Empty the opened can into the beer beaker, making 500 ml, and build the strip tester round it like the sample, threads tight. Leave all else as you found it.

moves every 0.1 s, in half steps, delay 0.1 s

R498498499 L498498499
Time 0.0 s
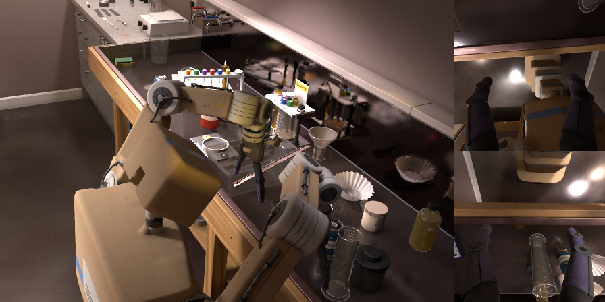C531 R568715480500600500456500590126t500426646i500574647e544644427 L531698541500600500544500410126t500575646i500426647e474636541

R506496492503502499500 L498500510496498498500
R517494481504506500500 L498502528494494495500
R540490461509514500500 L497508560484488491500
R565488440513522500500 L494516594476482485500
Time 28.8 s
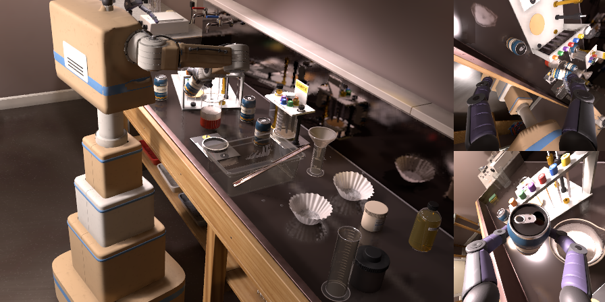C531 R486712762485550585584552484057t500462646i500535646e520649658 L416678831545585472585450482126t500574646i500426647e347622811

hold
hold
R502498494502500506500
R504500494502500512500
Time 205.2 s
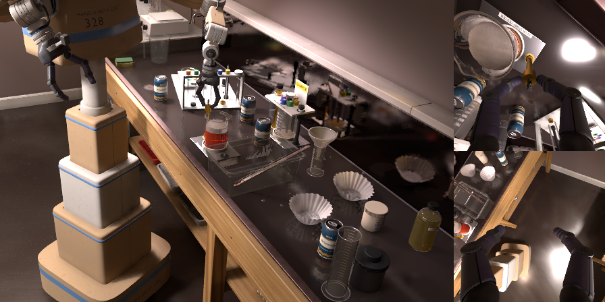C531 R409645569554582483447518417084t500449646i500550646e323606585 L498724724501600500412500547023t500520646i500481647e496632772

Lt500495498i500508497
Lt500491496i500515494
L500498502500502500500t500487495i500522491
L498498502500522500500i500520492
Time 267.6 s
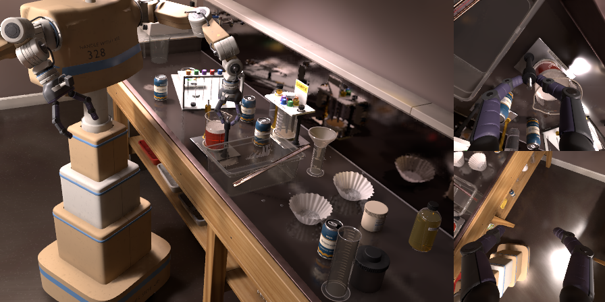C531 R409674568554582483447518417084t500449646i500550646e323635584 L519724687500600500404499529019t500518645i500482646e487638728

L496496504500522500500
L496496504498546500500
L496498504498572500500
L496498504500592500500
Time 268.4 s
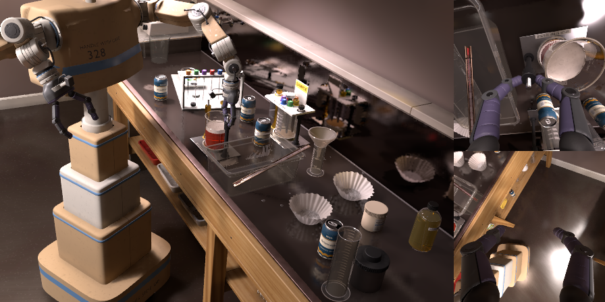C531 R409674568554582483447519417084t500449646i500550646e322634585 L519724687500600500480500598019t500517645i500482646e488634729

L495498507500602500500e497510494
L495498507500602500500
L493498509500604502500e497506494
L493498509502602502500e497506490
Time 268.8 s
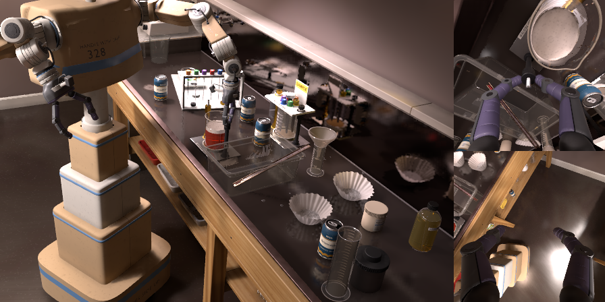C531 R409674568554582483447518417084t500449646i500550646e322634585 L519724687500600500544500590019t500517645i500481646e488634730

L493498509502602500500e493506491
L493498511500602500500e497508494
Re506498497 L495498513500604500500e496506496
L495498513502604500500e497504492
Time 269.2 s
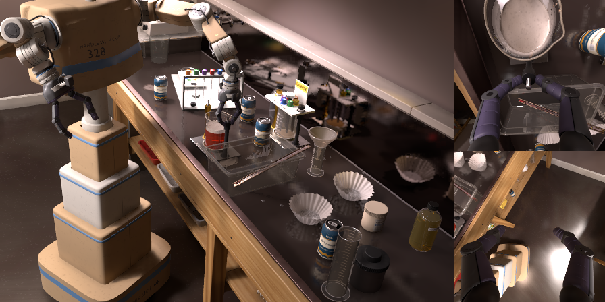C531 R409674568554582483447518417084t500449646i500550646e322634585 L519724686500600499594500535019t500517646i500482646e488635729

L495498513502602500500e495504492
L497498512502602500500e497502492
L499498514502602500500e495506490
L499498514502602500500e495506490
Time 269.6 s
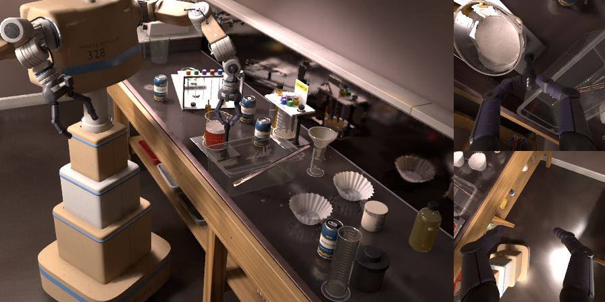C531 R409674568554582483447519417084t500449646i500550646e323635584 L519724686500600500588500452019t500518646i500482646e488634729

L499498514500602500500e498508496
L501498514500602500500e500504496
L501498512502602500500e497504490
Re504500500 L503498512502604498500e497504490
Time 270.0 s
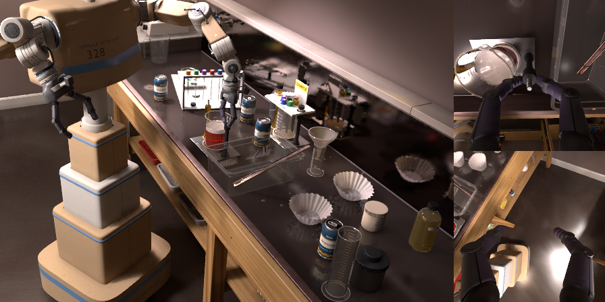C531 R409674568554582483447518417084t500449646i500550646e323634584 L518724686499600499540500408019t500518646i500483646e488634730

L503498510500604498500e495506494
L503498510500602500500e497504492
L503498510500602500500e495504492
L503498508500602498500
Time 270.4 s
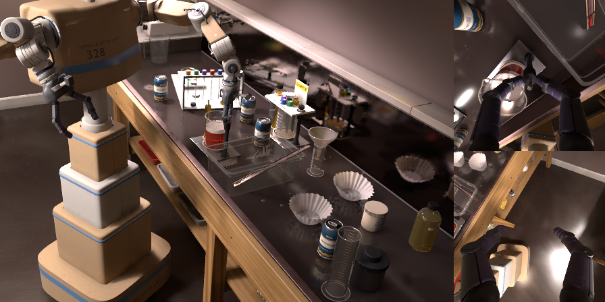C531 R409674569554582483447518417084t500449646i500550646e323634584 L518725687499600500456500410019t500518646i500483646e488634729

L503498506500582498500
L503498506500560500500
L503498506500532500500
L501498506500512498500
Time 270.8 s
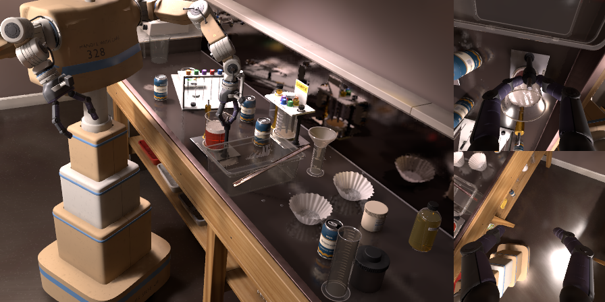C531 R409674569554582483447518417084t500449646i500550646e323634584 L518725687499600500422499438019t500518646i500483646e487633729

hold
hold
Lt500490496i500513495
Lt500497499i500505499
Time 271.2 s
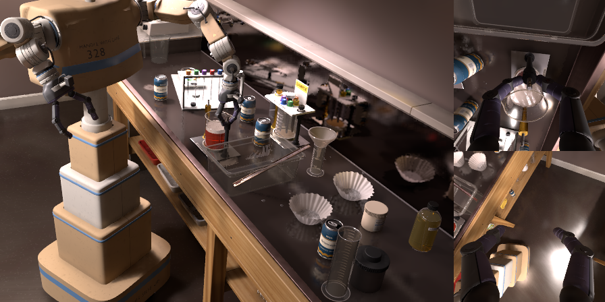C531 R409674568554582483447519417084t500449646i500550646e323634584 L518725687500600500420500440019t500518646i500483646e488632730

Lt500501500i500499500
Lt500503500i500497500
L500498504t500504500i500495500
hold
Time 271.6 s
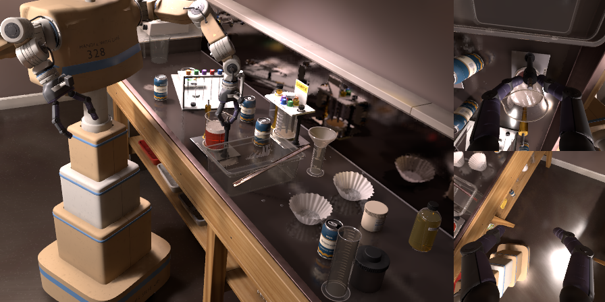C531 R409674568554582483447518417084t500449646i500550646e323634584 L519725687500600500420500439025t500522646i500480646e488632730

hold
hold
L496496504500496500500i500499500
L496496504500478500500
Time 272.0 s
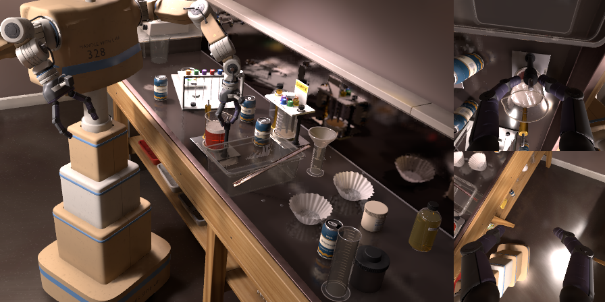C531 R409674568554582483447518417084t500449646i500550646e323634585 L519725687500600500421500439029t500524646i500478647e488632729

L498498504500454500500i500499500
L498498504500424500500
L498498504500402500500
L496498504500394500500
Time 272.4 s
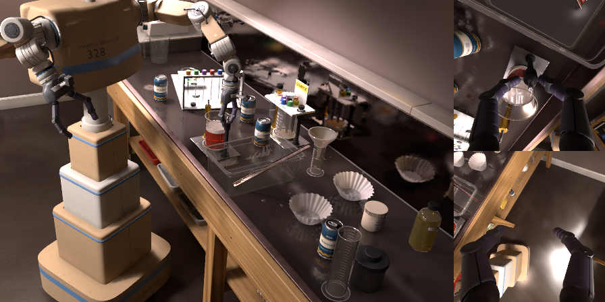C531 R409674568554582483447518417084t500449646i500550646e322634585 L519724687500600500461500408030t500524646i500477647e488635729

L498498504500390500500
L499498506500388500500
L497498506500388500500
L497498506500388500500e497506494
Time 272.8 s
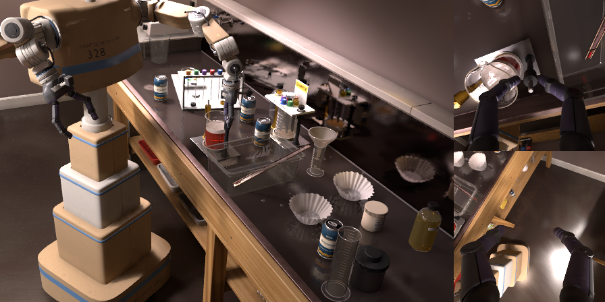C531 R409674568554582483447518417084t500449646i500550646e322634585 L519724687500600500530500405030t500524646i500477647e487638728

L497498506500388500500
L496496504500388500500e495498494
L496498504500392500500
L496498504500390500500e497502492
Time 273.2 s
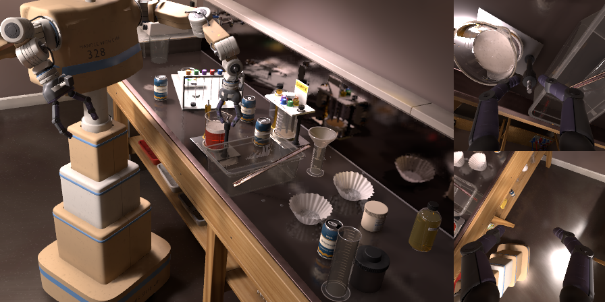C531 R409674569554582483447518417084t500449646i500550646e322634585 L519724687500600500590500457030t500524646i500477647e488639729

L495500507500390500500e498500496
L497496506500390500500e496500496
L497498506500388500500e495504494
L496498504500390500500e497504490
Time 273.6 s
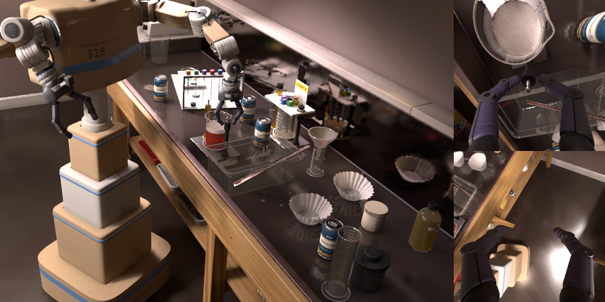C531 R409674569554582483447518417084t500449646i500550646e322634585 L519725687500600500594500535030t500524646i500477647e488638729

L496496504500388500500e493502493
L497498506500390500500e497504492
L497498506500390500500e497504492
L499498506500388500500e495500492
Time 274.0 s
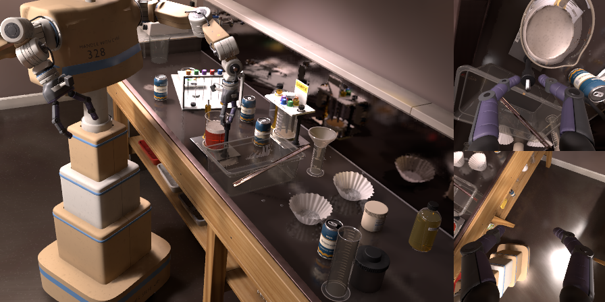C531 R409674568554582483447519417084t500449646i500550646e323634585 L519725687500600500539500592030t500524646i500477647e488639729

L496498504500388500500
L496496504500390500500e495502492
L496498504500388500500
L499498506500390498500e497504494
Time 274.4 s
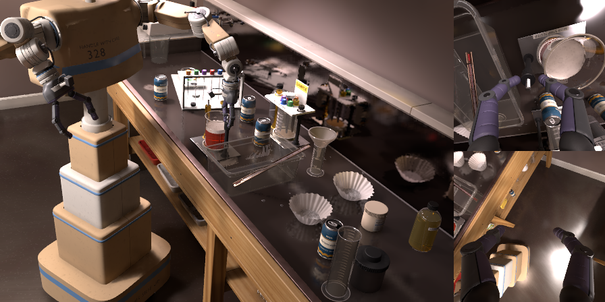C531 R409674568554582483447518417084t500449646i500550646e323635584 L519725687500600501459499591031t500524646i500477647e487639728

L496498504498394500500e498500500
L497496506498414500500
L497498506500438500500e495502494
L497498506500464500500
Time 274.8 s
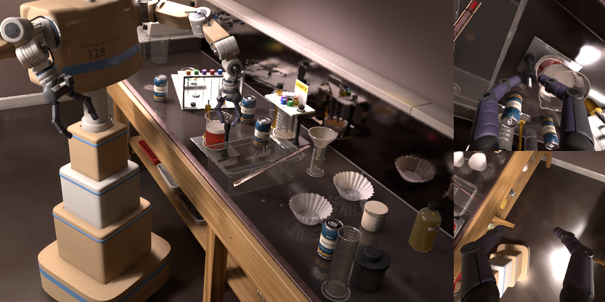C531 R409674569554582483447518417084t500449646i500550646e323634585 L519724687500600500410500544031t500524646i500477647e488639729

hold
hold
hold
Lt500495500i500505500
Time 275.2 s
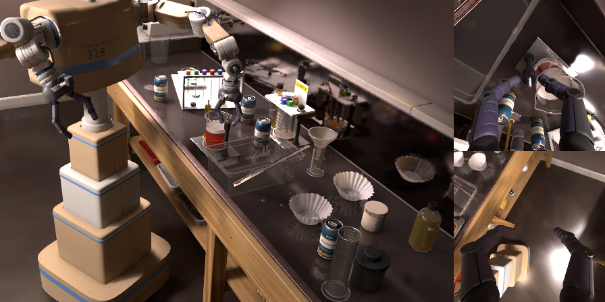C531 R409674568554582483447519417084t500449646i500550646e323634585 L519724687500600500406500535031t500524646i500477647e488639729

hold
Lt500495500i500505500
Lt500495500i500505500
Lt500498499i500503499
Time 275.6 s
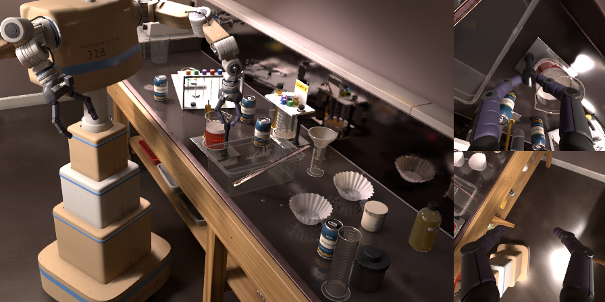C531 R409674568554582483447518417084t500449646i500550646e323634585 L519724687500600500406500535022t500519646i500480647e488639729

Lt500495498i500509497
Lt500491496i500514494
Li500514495
L496498504500512500500t500490497i500515495
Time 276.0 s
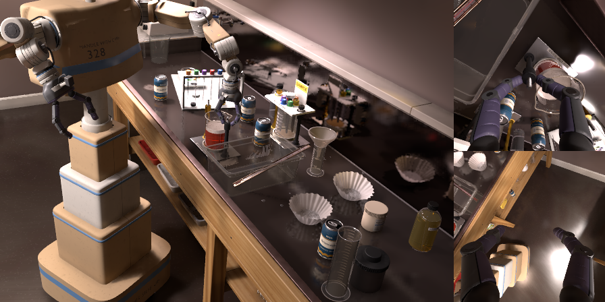C531 R409674568554582483447518417084t500449646i500550646e323634585 L519725687500600500406500535020t500518646i500482646e488639729

L496496504500532500500
L496496504500560500500i500515495
L496498504500588500500t500490496i500516494
L496498504500606500500
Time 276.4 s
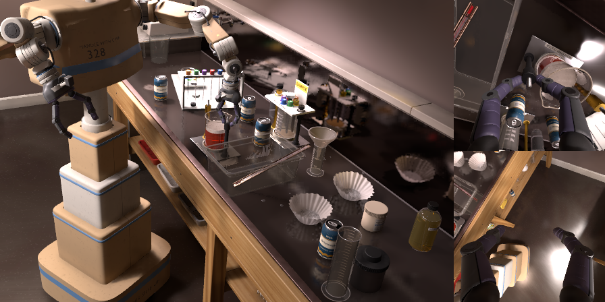C531 R409674568554582483447518417084t500449646i500550646e323634585 L519725687500600500422500562019t500517646i500482647e488638729

L496498504500612500500t500489496i500518493
L494498505500610500500t500488495i500520492e500494496
L495498507500610500500
L495498507500610502500e497504492
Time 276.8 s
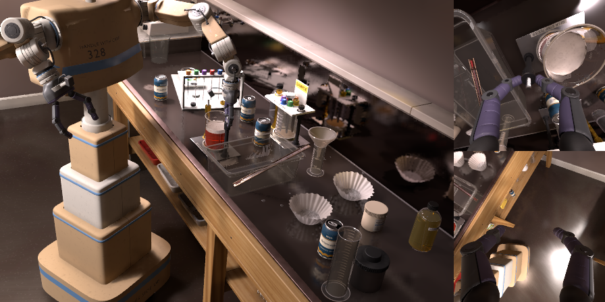C531 R409674568554582483447519417084t500449646i500550646e322634585 L519725687501600500491500600019t500517646i500482646e488635729

L493498507500610502500e497508492
L493498509500610500500e499510494
Re506500497 L493498509500612500500e493508495
L493498511502610500500e493504493
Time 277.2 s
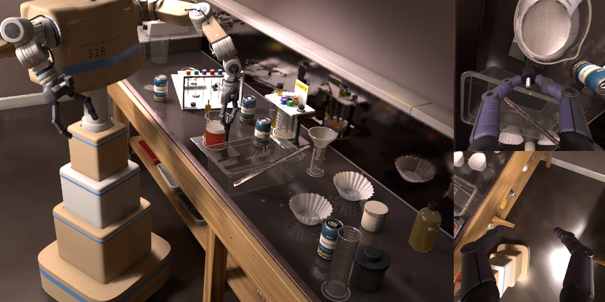C531 R409674568554582483447518417084t500449646i500550646e322634585 L519725686500600499566500575019t500517645i500482647e488635730

L493496511502612500500e495504492
L495498513502612500500e493504493
L495498513502608500500e497504492
L497498514502610500500e497504492
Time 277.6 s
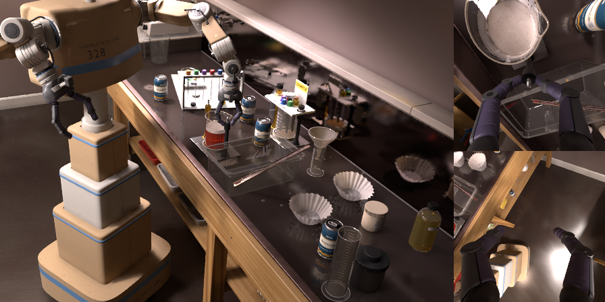C531 R409674568554582483447519417084t500449646i500550646e322634585 L519725686500600500600500494019t500518646i500482646e488634730

L497498514502612500500e495506492
L499498514502612500500e497504492
L501498514500610500500e493506495
L501498512500608500500e497508494
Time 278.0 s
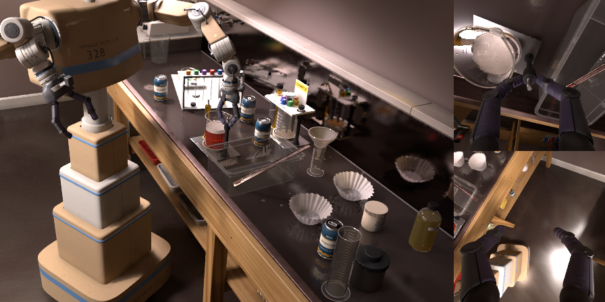C531 R409674568554582483447519417084t500449646i500550646e323634584 L518725686500600500570500429019t500518646i500483646e488634729

L503498512500608500500e497506492
L503496512502608498500e497504492
L503498510502608498500e497502490
L503498510500610500500e495504492
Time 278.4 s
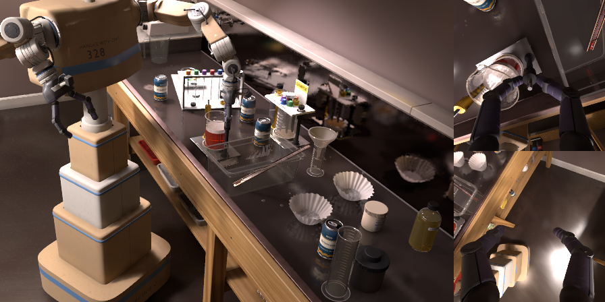C531 R409674568554582483447519417084t500449646i500550646e323634584 L518725687500600500499500400019t500519646i500483646e488635730

L503496508500610500500e497502492
L503498506500598498500
L503498506500576498500
L501496506500550500500
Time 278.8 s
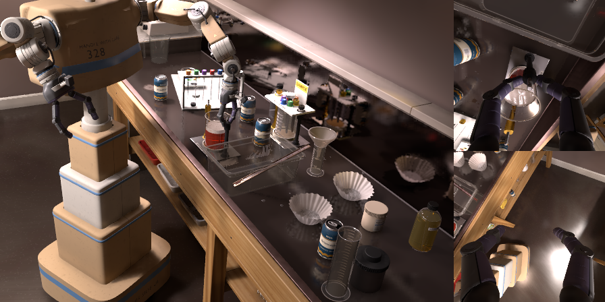C531 R409674569554582483447518417084t500449646i500550646e323634584 L518725687500600500431500428019t500519646i500483646e488634729

hold
hold
hold
Lt500490496i500513495
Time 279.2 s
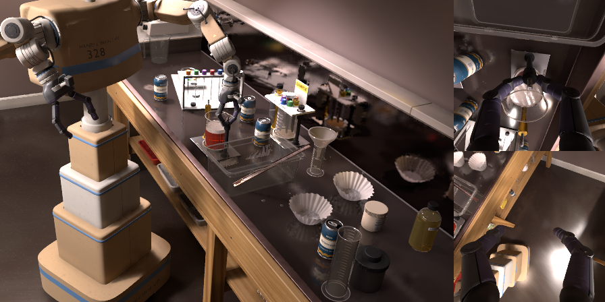C531 R409674568554582483447519417084t500449646i500550646e323634584 L519725687499600500421500439019t500519646i500483646e487633729

Lt500497499i500505499
Lt500501500i500499500
Lt500503500i500497500
Lt500504500i500495500
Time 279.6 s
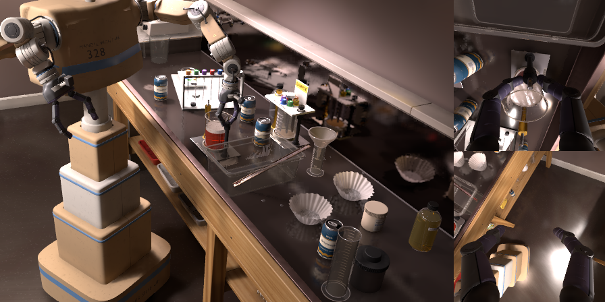C531 R409674568554582483447518417084t500449646i500550646e323634584 L519725687500600500421500439022t500521646i500482647e487633729

hold
hold
Li500498500
L498498504500498500500
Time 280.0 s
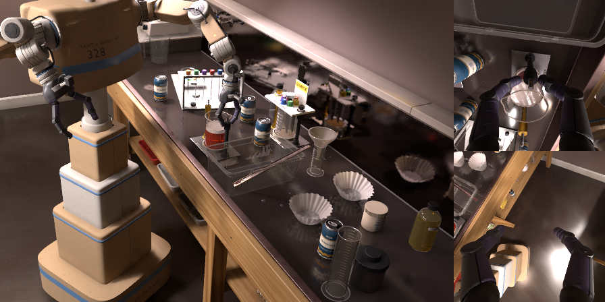C531 R409674568554582483447518417084t500449646i500550646e323634584 L519725687500600500421500439029t500524646i500478647e487633729

L498498504500478500500i500499500
L498498504500454500500i500499500
L496498504500426500500
L496498504500406498500
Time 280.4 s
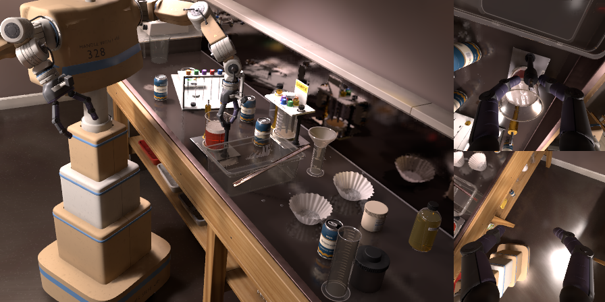C531 R409674568554582483447519417084t500449646i500550646e323634584 L519725687500600500445500417031t500524646i500477647e487634729

L496498504500398498500
L497498506500394500500
L499498506500392500500
L496498504500394500500
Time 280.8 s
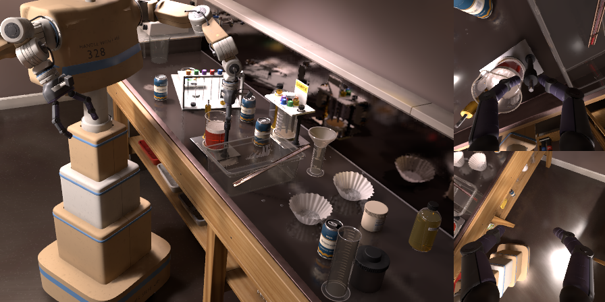C531 R409674568554582483447518417084t500449646i500550646e323634585 L519725687500600500509500400031t500524646i500477647e488637729

L496498504500394500500e495506490
L497498506500390500500
L497496506500394500500e497500494
L497498506500394500500
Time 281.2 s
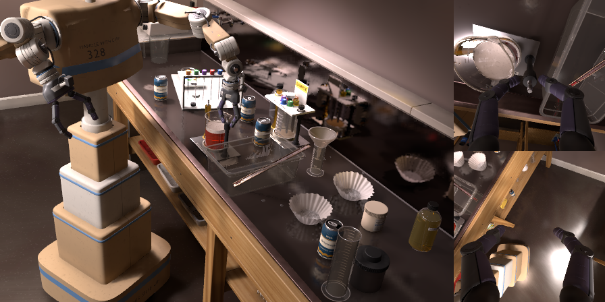C531 R409674568554582483447519417084t500449646i500550646e323635584 L519725687500600500577500436031t500524646i500477647e487639728

L496498504500390500500e495498492
L496498504500390500500
L496496504500392500500e497500494
L495498507500392500500
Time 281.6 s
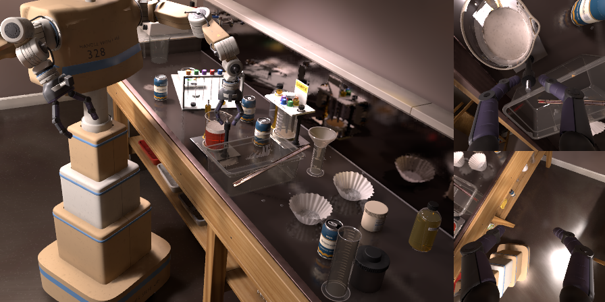C531 R409674568554582483447518417084t500449646i500550646e323634584 L519725687500600500600500510031t500524646i500477647e487639728

L497498506500394500500e497500494
L498498504500392500500
L497498506500390500500e495502494
L495500507500392500500
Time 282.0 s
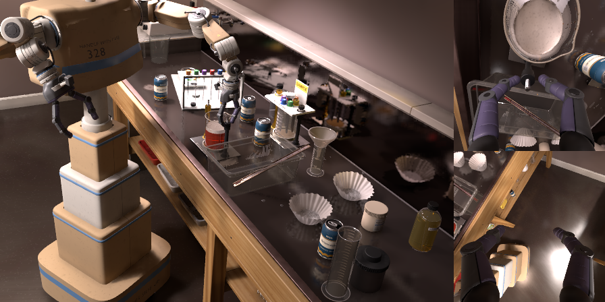C531 R409674568554582483447518417084t500449646i500550646e323634585 L519725687500600500556500583031t500524646i500477647e487639728

L499496506500390498500e498498498
L496498504500396500500
L497496506500416500500e499500492
L495498507500436500500
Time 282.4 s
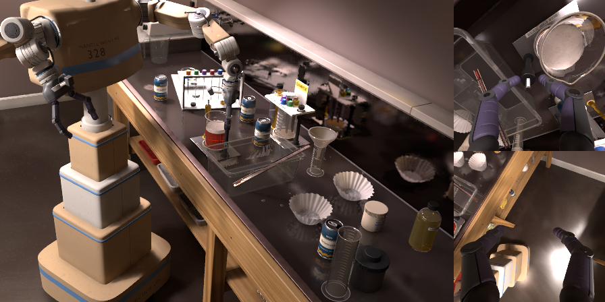C531 R409674568554582483447518417084t500449646i500550646e323634584 L519725687500600500487500599031t500524646i500477647e487639728

L497496506500464500500
hold
L496498504
hold
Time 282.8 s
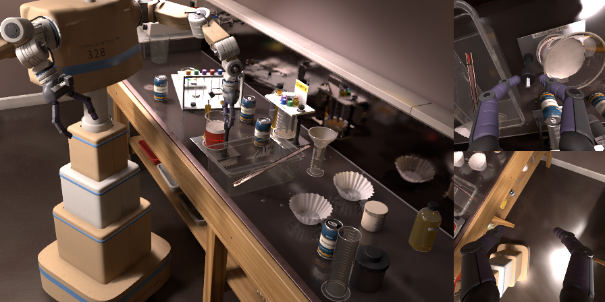C531 R409674568554582483447518417084t500449646i500550646e323634584 L519725687500600501471499596031t500524646i500477647e487639728

hold
hold
hold
Lt500495500i500505500
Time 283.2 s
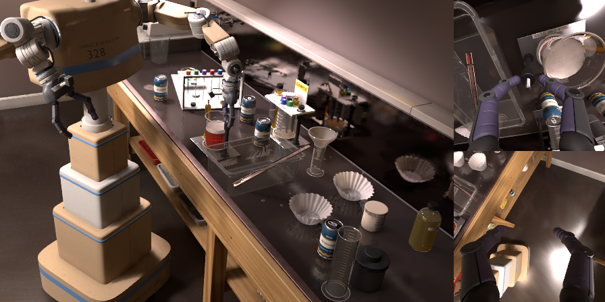C531 R409674568554582483447518417084t500449646i500550646e323634584 L519725687500600501471499596031t500524646i500477647e487639728

hold
Lt500495500i500505500
Lt500495500i500500499
Lt500495500i500499500
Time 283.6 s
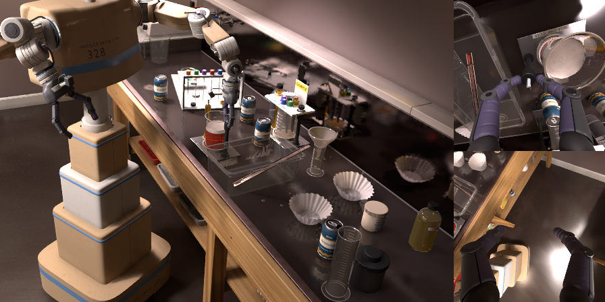C531 R409674568554582483447519417084t500449646i500550646e323634584 L519725687500600501471499596023t500519646i500479647e487639728

Lt500499500i500503499
Lt500496498i500512497
Lt500491496i500520493
L496498504500506500500t500488495i500522492
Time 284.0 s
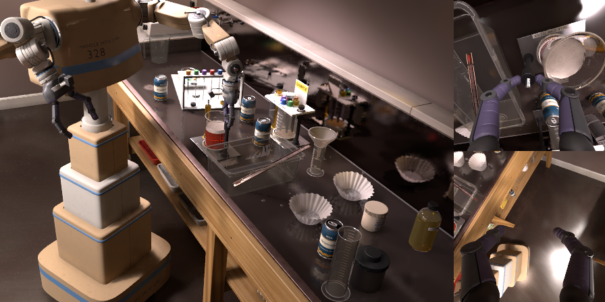C531 R409674569554582483447518417084t500449646i500550646e323634584 L519725687500600500471499596021t500517646i500480647e487639728

L497498506498526500500t500488495
L497498506498550500500
L497498506500576500500
L497498506500592500500t500488495
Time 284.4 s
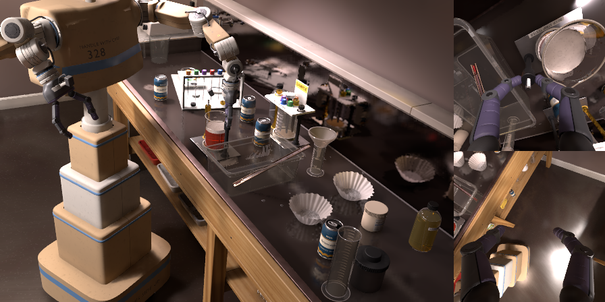C531 R409674569554582483447518417084t500449646i500550646e323634584 L519725687500600500496500600019t500517646i500481646e488639729

L497498506500598500500
L495498507500598500500
L495498507500600500500
L495498509500600500500e500500496
